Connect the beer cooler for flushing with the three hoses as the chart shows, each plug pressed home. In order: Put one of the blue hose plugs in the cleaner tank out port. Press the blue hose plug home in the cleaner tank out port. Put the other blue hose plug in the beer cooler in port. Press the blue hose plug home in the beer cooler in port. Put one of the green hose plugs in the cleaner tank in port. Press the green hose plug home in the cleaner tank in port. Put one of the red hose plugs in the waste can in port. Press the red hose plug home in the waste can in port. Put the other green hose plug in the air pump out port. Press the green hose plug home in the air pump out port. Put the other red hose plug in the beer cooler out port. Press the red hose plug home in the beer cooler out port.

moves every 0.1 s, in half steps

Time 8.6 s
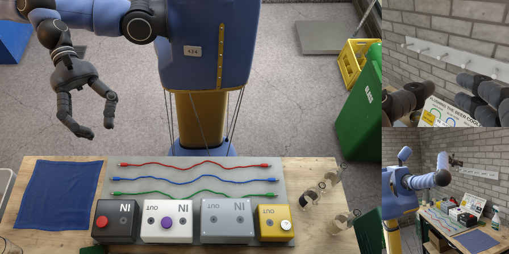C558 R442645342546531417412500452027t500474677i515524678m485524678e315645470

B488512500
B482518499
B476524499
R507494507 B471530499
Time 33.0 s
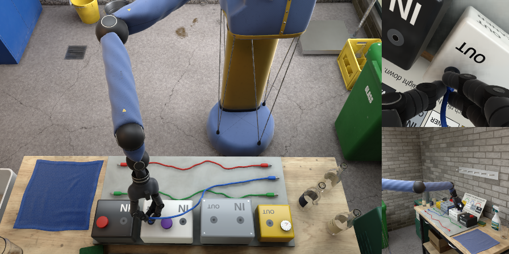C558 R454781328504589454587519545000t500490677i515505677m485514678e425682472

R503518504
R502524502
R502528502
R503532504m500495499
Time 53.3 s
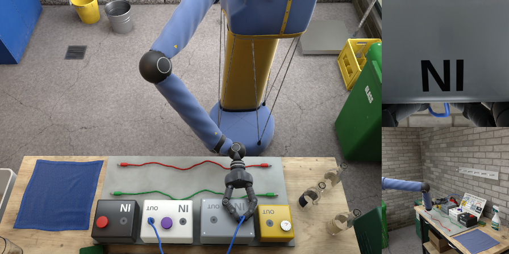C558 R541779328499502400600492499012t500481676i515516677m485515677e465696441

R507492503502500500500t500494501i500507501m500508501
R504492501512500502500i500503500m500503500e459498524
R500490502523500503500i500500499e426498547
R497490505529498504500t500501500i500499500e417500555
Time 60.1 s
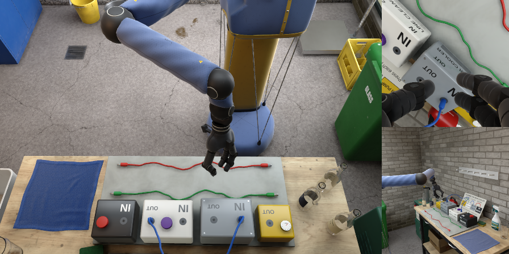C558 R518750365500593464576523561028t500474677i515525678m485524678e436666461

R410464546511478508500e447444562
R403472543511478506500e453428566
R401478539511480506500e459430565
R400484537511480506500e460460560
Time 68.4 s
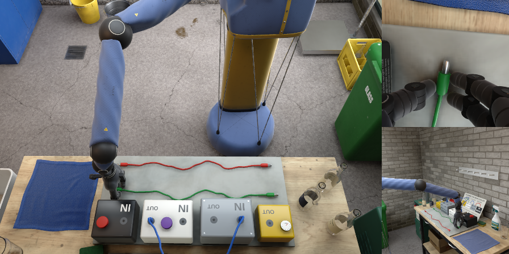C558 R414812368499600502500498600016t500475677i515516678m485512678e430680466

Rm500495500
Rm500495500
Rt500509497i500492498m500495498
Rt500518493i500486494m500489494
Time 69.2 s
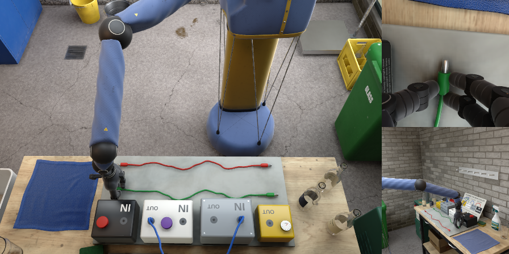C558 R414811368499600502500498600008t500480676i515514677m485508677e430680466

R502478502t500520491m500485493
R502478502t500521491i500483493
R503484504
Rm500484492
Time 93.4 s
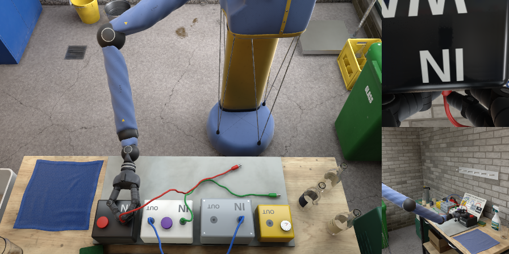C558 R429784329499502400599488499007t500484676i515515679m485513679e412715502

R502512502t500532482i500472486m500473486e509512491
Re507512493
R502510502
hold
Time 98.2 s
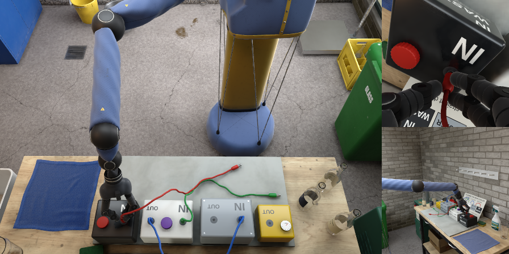C558 R428781328500589455591519537007t500485677i515515678m485514678e422679475

Rt500505500i500495500m500494500
Rt500505500i500495500m500499500
Rt500500499i500495500
Rt500500499i500495500
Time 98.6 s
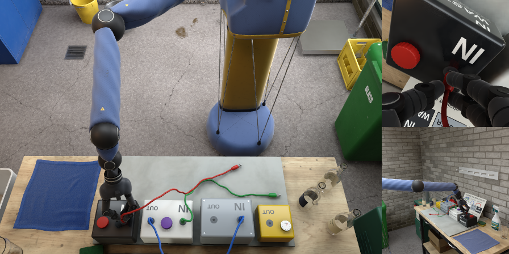C558 R428780329500589455591519537002t500487677i515509678m485514679e422679475

Ri500495500
Ri500495500
Ri500499500m500498499
Rt500505498i500497498m500494498
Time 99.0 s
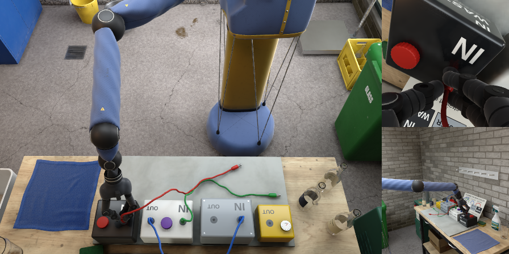C558 R428781329500589455591519537000t500487676i515505678m485513679e422679475

R502500502i500498498
R502506502e510504486
R503512504
R503516504
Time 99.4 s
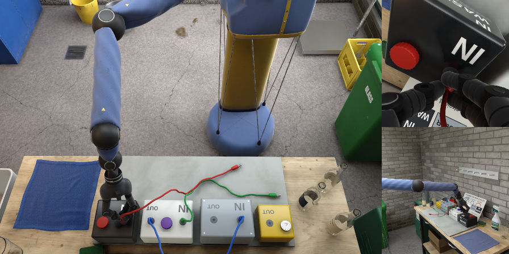C558 R428781328500589454591519537000t500488676i515504676m485512678e422678475

R501522504
R501526504
R501532504
R501536504
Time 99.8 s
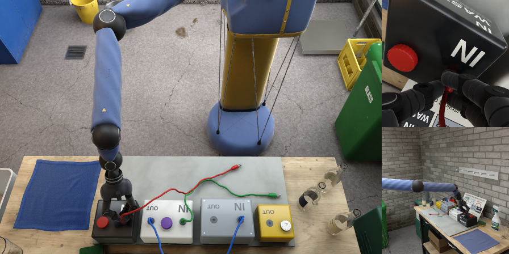C558 R428783328500589454591520537000t500487676i515504676m485511677e423680475

R503534504
R503528504
hold
R501528504
hold
R501520504t500504500i500502501m500498500
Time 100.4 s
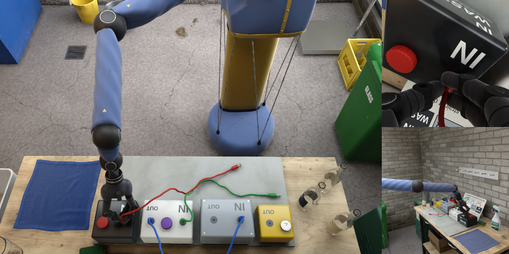C558 R428783328500588453591520537000t500487675i515504676m485511677e423680475

R501506504t500497500i500509501m500504500
R503496504t500490501i500518502m500511501
R503490504t500488501i500519501m500513501
R503482508t500489501i500517501m500512501
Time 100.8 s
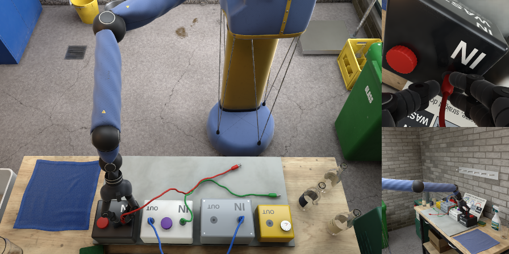C558 R428784328500589454591519537012t500481676i515514678m485517678e423680475

R504480512t500495500i500508500m500506500
R505484519i500503500m500502500
R504490528
R501490536i500499500m500499500
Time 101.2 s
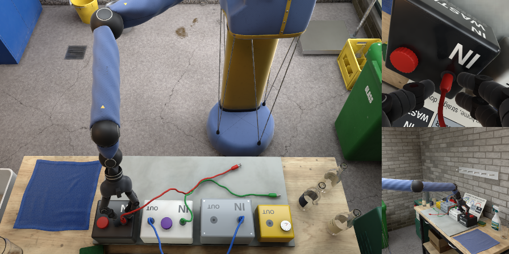C558 R428781331500589454591519537029t500474676i515525678m485525678e420678478

R503482546
R507464558502506498500e472486541
R514444567503514492500e469478547
R524428569506520489500
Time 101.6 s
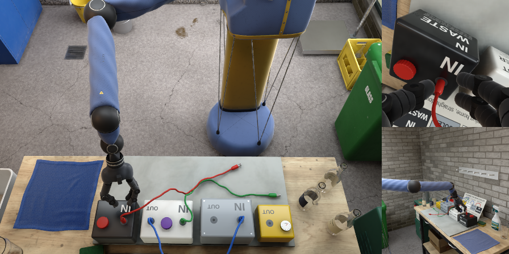C558 R429774343499589455593517532028t500474676i515524678m485524678e413675489

R538420563508526487500
R552418553508528487500
R565422543508528487500
R576428535510530486500
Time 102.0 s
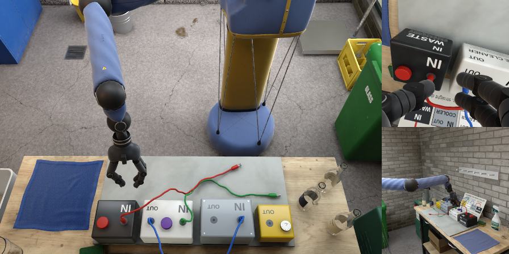C558 R439757355499591459599507513028t500474676i515524678m485524678e409670495

R585434530510530486500e515474478
R593442527508530487500
R598450522508530487500
R604458519510530486500e531470453
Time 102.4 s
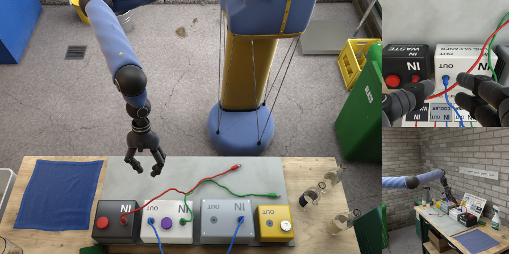C558 R458746361499593464600497491028t500474676i515524678m485524678e413665490

R607466514508530489500e539442450
R611470512508530489500e545428449
R611478512508530489500e549434448
R611484510508530489500e555434447
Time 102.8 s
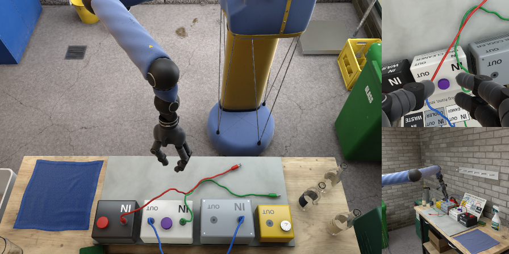C558 R481740364499595469594490468028t500474676i515524678m485524678e422651480

R609492510509530491500e559438447
R608496508507530491500e561456445
R608502506507530491500e563466444
R608508506509530491500e568470441
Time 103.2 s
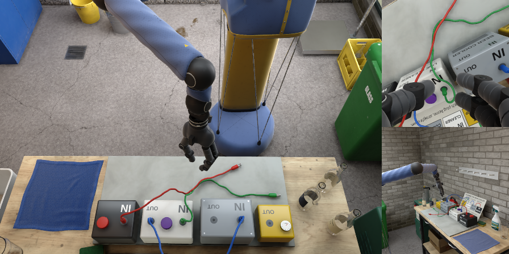C558 R501740365499597474585487449028t500474676i515524678m485524678e435639468

R608514504507532491500e566486442
R608518504507532493500e566504440
R606524505507530493500e566516440
R604530503507530493500e566516444
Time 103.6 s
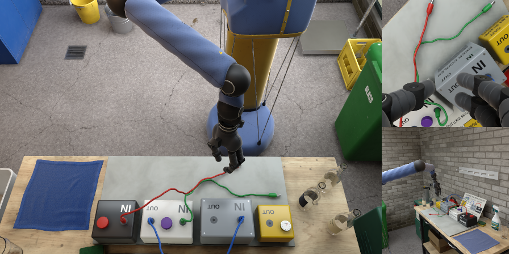C558 R527745366499598480567486427028t500474676i515524678m485524678e450637455

R602536503507530493500e579498446
R599540502507532493500e581500448
R597542500505532493500e573522449
R593552500505530495500e569542449
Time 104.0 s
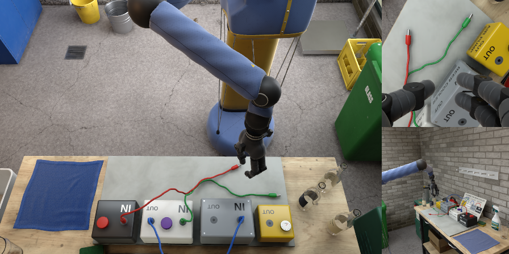C558 R549754366499599486547488412028t500474676i515524678m485524678e468638444

R589558501505530495500e570550451
R585564500505532495500e566556456
R579570499505532495500e569560458
R570578498508532497500e565564462
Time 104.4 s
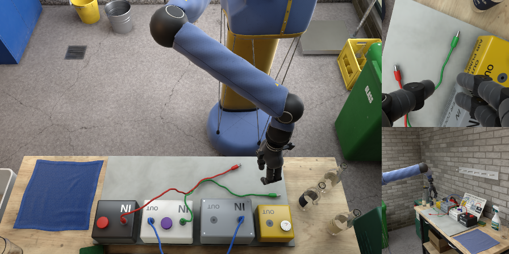C558 R567769366499600491524491403028t500474676i515524678m485524678e484649434

R562582497506530497500
R554588496506530497500
R542590496506530497500
R530586498504524497500e538566484
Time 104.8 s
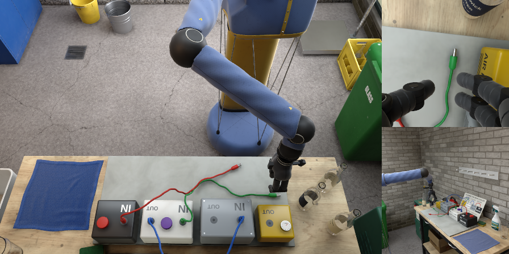C558 R579788364500600497501497400028t500474676i515524678m485524678e496665427

R518574499500516500500
R510554499500508500500
R506540499e507552495
R502528502
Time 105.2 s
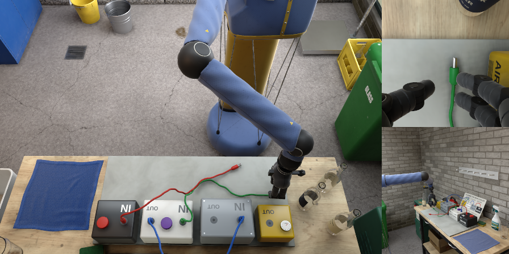C558 R581802364500600498493498400028t500474676i515524678m485524678e501675426

hold
R502500502
R502494502498500500500
R502496502
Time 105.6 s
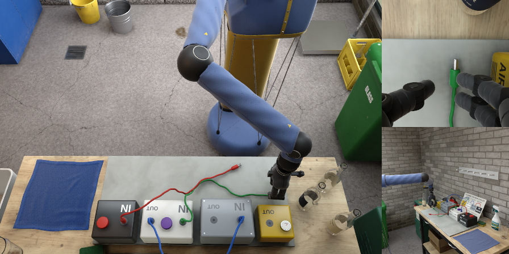C558 R581804364500600498493498400028t500474676i515524678m485524678e500677426

hold
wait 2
R500498502
hold
hold
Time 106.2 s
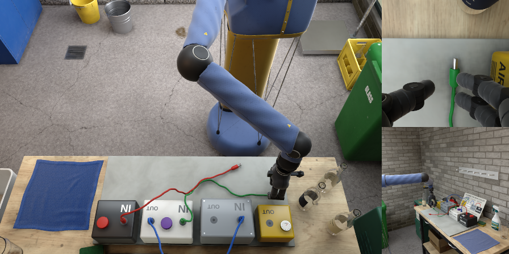C558 R581804363500600498493498400028t500474676i515524678m485524678e500677426

hold
R508478503i500501500m500501500
R516460502
R522444501
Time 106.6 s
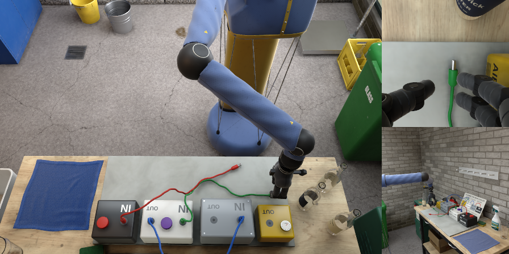C558 R583799363500600497493497400029t500474676i515525678m485525678e501675426

R525440502e514468498
R523442503
R518448501
R516456500
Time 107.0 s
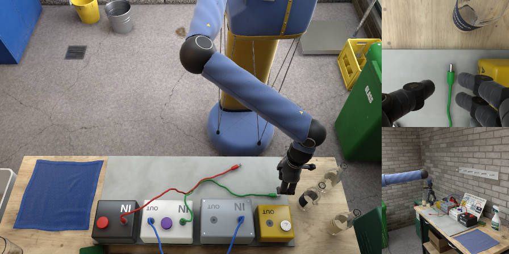C558 R587787363500600497493497400029t500474676i515525678m485525678e503668425

R512468502
R508480503
hold
hold
R502498502
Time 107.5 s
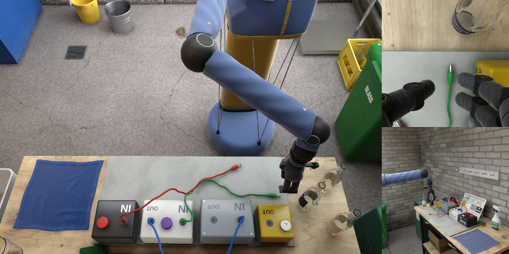C558 R588784363500600498493498400029t500474676i515525678m485525678e504666425

R500500502t500495500i500504500m500504500
R486510504t500492500i500507500m500507500
R471526506500498500500
R459542508500496500500
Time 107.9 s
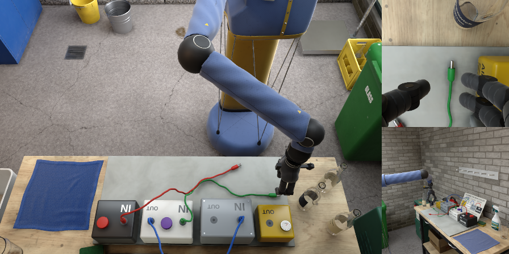C558 R584788364500600498494498400042t500467676i515531678m485531678e501667426

R457554508
R468556505500498500500e484534502
R480552501500498500500e494530499
R492542499500498500500
